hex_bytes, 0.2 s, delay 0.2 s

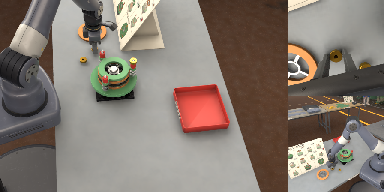R -140 1461 1471, 1 100 0, 15 0 -99, 32. Base. Camera 2277, 4 77 64, 100 -5 0

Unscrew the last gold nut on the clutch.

8037FC7F18008008009DE800800800
